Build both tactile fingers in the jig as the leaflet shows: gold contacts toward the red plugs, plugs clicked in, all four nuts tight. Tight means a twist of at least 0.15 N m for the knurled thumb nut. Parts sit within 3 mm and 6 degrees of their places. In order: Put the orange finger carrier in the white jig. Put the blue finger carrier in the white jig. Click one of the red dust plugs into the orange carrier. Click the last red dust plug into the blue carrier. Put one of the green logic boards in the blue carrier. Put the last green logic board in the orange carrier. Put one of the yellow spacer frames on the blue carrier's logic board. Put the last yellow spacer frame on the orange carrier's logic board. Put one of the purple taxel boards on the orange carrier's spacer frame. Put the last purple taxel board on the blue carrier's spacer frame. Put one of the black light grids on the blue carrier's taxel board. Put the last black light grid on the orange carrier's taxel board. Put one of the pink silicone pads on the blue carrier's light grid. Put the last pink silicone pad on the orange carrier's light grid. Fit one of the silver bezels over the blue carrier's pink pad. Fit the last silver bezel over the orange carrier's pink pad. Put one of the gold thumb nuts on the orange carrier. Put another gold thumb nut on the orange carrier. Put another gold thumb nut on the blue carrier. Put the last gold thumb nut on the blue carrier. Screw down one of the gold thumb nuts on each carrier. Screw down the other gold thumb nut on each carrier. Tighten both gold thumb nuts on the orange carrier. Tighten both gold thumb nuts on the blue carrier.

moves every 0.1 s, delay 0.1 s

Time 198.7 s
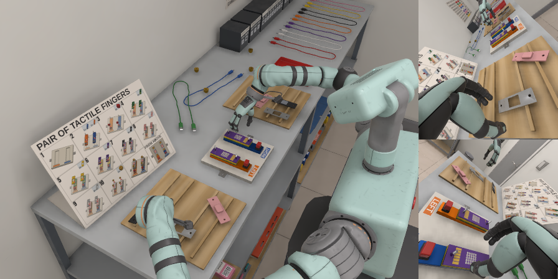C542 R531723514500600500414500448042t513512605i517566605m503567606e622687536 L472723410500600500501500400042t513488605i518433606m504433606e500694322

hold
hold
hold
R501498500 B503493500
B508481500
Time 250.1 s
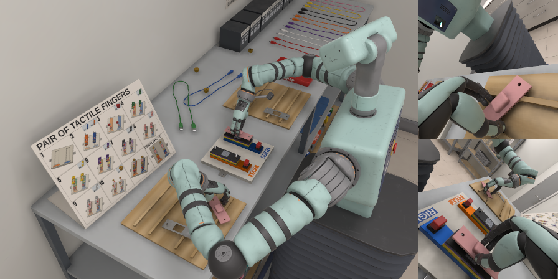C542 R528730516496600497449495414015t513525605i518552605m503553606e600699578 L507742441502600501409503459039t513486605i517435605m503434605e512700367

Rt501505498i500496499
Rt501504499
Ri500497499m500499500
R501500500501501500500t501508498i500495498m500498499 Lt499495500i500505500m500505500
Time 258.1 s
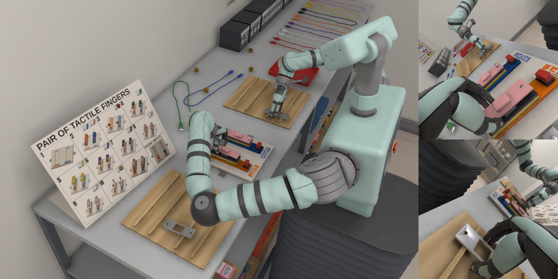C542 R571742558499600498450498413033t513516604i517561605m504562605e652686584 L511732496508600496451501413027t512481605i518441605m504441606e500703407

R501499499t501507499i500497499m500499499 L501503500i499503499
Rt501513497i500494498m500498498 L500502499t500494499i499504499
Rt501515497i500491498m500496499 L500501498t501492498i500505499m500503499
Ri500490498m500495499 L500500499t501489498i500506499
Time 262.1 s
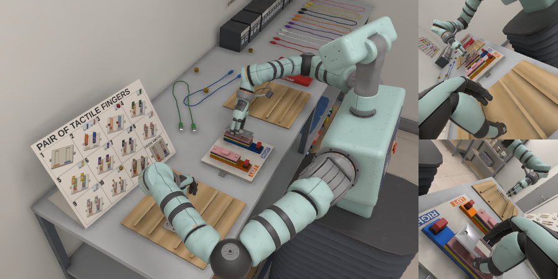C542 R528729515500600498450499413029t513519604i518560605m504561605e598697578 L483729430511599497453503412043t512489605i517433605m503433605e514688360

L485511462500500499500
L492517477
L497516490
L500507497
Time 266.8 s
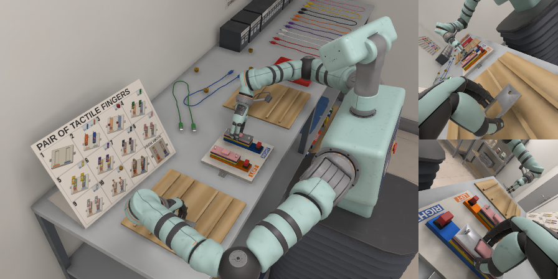C542 R529735516500600497451497413029t512519604i518560605m504561605e599701577 L478734419512599498453504412029t513482604i518440605m503440606e517688357

hold
Rt501507499i500495499m500498500 L503490503
Rt500501500i500499500m500499500 L506481509500500501500
R502499501t500499500i500501500m500501500 L512482522501500502500
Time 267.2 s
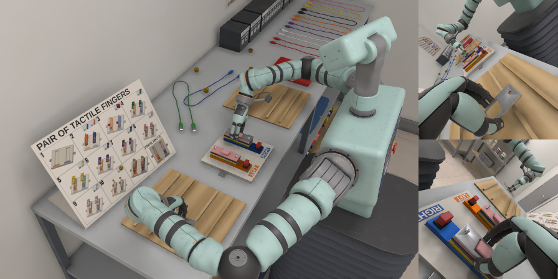C542 R528735516500600497451497413030t513518604i518560605m504561605e599701577 L479731421512599498453504412029t513482604i518440605m503440606e517686357

Rt500499500i500502500m500502500 L519488536501501502500
Rt500498500i500502500m500503500 L522493543
R501497500t500497500i500503500m500503500 L524496545501501501500
R501488501500501500500t500497500i500503500m500503500 L524498546502501502500
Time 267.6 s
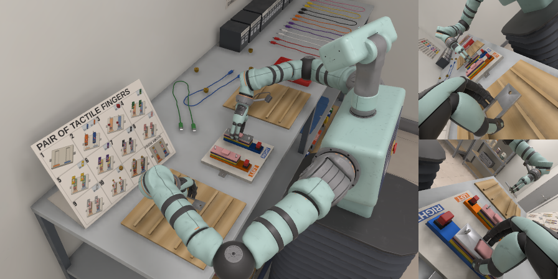C542 R529734516500600497451497413035t513516604i518563605m504564605e599701577 L488728438509600499452503412029t513482604i518440605m503440606e513689361

R502480505500503500500t500497500i500503500 L524498546502500502500
R505483522500507500500 L524498546502500502500
R509490541500511500500t500498500m500501500 L524498546502501502500
R510495551500513501500i500501500e535495513 L525498547502501502500
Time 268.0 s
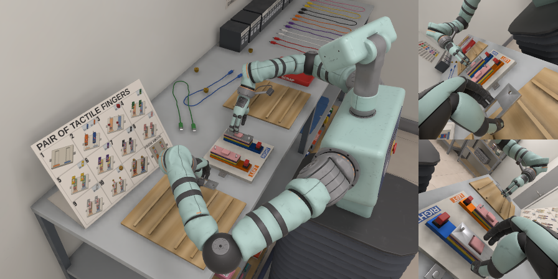C542 R530728525500600497442497418040t512513604i518566605m504566605e605696581 L498728458506600500451503413029t513482604i518440605m503440606e507695372

R510498553500513501500e534496511 L525498547501501502500
R510499553500514500500e532494509 L524499547501501502500
R510499552501514500500 L523499546502500502500
R509498552501514500500 L523498544502500502500
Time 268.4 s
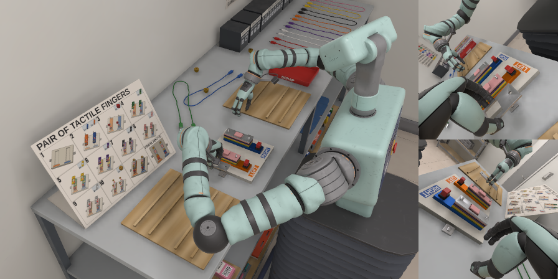C542 R534728549498600497426497432042t512512604i518566605m504566605e621693586 L508728479503600501450503414029t513482604i518440605m503440606e501700389

R510498552500514500500 L522499541502501502500
R510498551500514500500 L517502532
R510499551501514500500 L512504521501500501500
R509499551501513500500 L506503510
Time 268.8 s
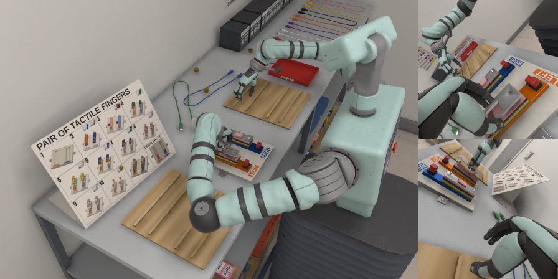C542 R539728572498600497414497449042t512512604i518566605m504566605e631689587 L515729493501600502449503414029t513482604i518440605m503440606e500702402

R509498551501513500500 L502500502
R509498551501514500500 L500499499501500500500
R509498551501514500500
R509498551501514500500
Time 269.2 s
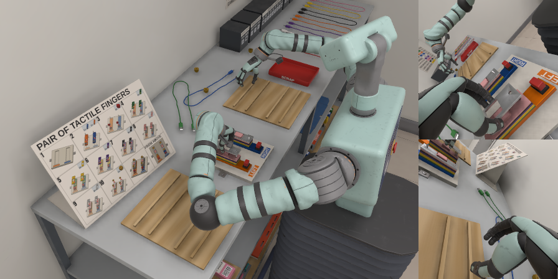C542 R543728596497600498405497468042t512512604i518566605m504566605e636687587 L516729494501600503449503414029t513482604i518440605m503440606e500703403

R509499551501514500500
R509499551501514500500
R509498551501514500500
R508498551502514500500
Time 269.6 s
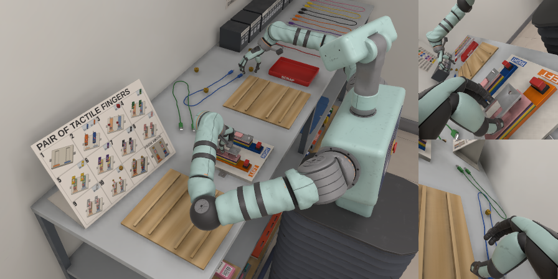C542 R547728619497600498401497489042t512512604i518566605m504566605e634687587 L515729494501600503449503414029t513482604i518440605m503440606e500703403

R508499550502514500500
R508505548501514500500
R507512543501513500500
R504517528502511500500
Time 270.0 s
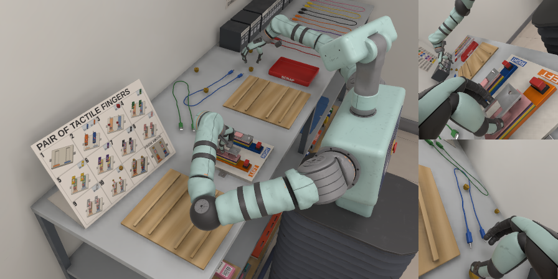C542 R551731641496600499401496509042t512512604i518566605m504566605e623689587 L515729494501600503449503414029t513482604i518440605m503440606e500703403

R501518512502508499500
R500511502
R500502499
hold
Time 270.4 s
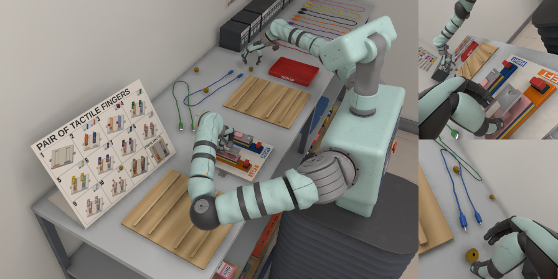C542 R551737645497600500401497516042t512512604i518566605m504566605e621691586 L515729494501600503449503414029t513482604i518440605m503440606e500703403

hold
Li499509498m501506498
hold
R500498497
R500497496 L500499497
R500497496 Le502504500
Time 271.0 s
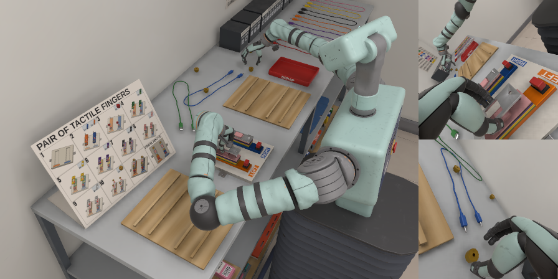C542 R551737645497600501401497516042t512512604i518566605m504566605e621691586 L515730494501600503449503414029t513482604i517440605m504440605e500703402

hold
hold
hold
R501504498t500504500i500496500m500496500 L500501498502500500500
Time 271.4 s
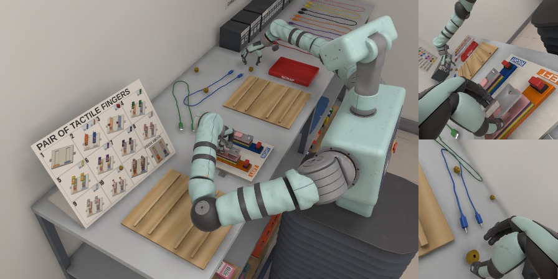C542 R551737644497600501401497516042t512512604i518566605m504566605e621691586 L515730493501600503449503414029t513482604i517440605m504440605e500704403

R501510498t500503500i500498500m500499500 L500503497503501499500
R502512498t501508500i500495500m500498500 L501503497
R502511498t500500501i500499500 L501502498
R502508499t500505500i500496500m500497500
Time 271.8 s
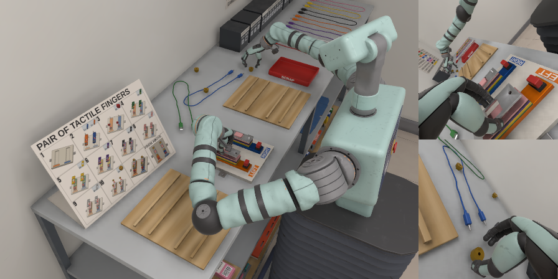C542 R551742644497600501401497516034t513517604i518563605m504564605e621693585 L515731493502600506448506415029t513482604i517440605m504440605e501706401

R501504498t500499500i500499500m500498500 L501499500
R500501498t500504499i500497500 L501499499
Rt500499500i500501500m500499500 L501499497
Ri500501500 L500499497
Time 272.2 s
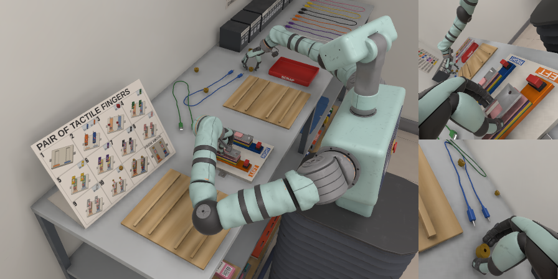C542 R551744644497600501401497516030t513519604i518560605m504562605e620694585 L515732493502600506448506415029t513482604i517440605m504440605e501706401

L499499498
hold
R501498498 L499499500
L500499499
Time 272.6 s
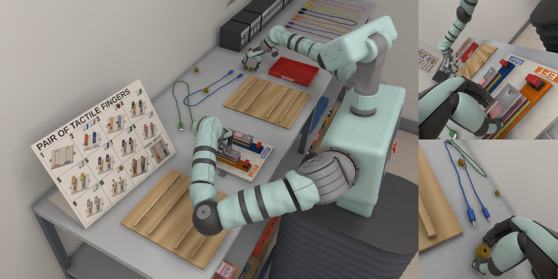C542 R551744644497600501401497516032t513517604i518562605m504562605e620694585 L515732493502600506448506415029t513482604i517440605m504440605e501706401

L501499498
hold
L501499499
hold
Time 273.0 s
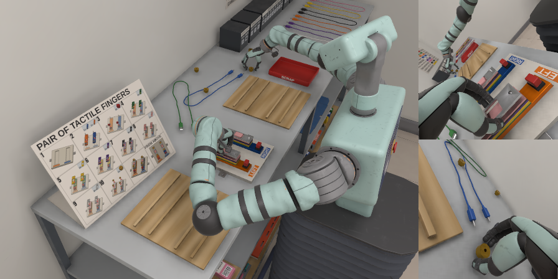C542 R551744644497600501401497516032t513517604i518562605m504562605e620694585 L515732493502600506448506415029t513482604i517440605m504440605e501706401

hold
Rt500503500i500497500m500497500 L501501498501500500500
R501498498t500508500i500492500m500492500 L501503498t500487497
Rt500512500i500488500m500488500 L500503499i500508498
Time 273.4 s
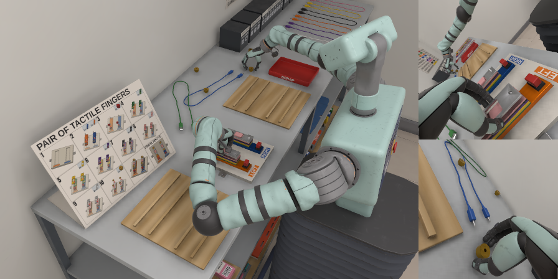C542 R551744644497600501401497516029t513519604i518560605m504560605e620694585 L515733493502600506448507415029t513482604i517440605m504440605e502707401

Rt500507500i500493500m500494500 L500502499t500488498
Rt500504499i500498499m500499499 L501501499
Rt501508497i500496498m500500498
Rt501512496i499494497m500498498 L500499499
